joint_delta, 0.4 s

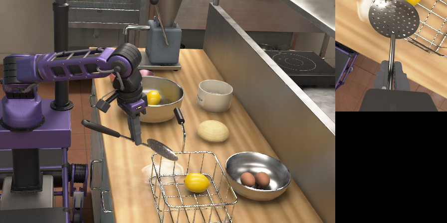R joints 1 60 91 53 -55 102 -54, 516 332 214, -10 20 -98, 92 39 -1, 8. Torso joints 62. Camera 1571 133 893, -85 22 -48, 20 97 10

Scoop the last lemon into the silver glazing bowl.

R453510455406477508491492
